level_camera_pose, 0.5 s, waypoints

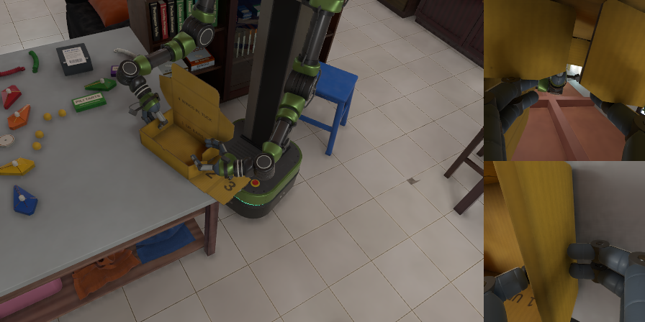R -222 1106 1044, 26 94 -21, -73 33 60, 9, tips 0 -15 128, 12 11 128, -12 11 128. L -46 1050 895, -77 12 63, -62 12 -78, 59, tips 0 38 145, 12 -37 146, -12 -37 147. Base. Camera 1886, 7 77 63, 100 -9 0
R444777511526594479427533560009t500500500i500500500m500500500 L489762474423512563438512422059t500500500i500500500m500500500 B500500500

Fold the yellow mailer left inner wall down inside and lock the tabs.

R444776511536588470432547556000t500513491i500492498m500494498 L489764474423512563438512422060t500503501i500502500m500501500
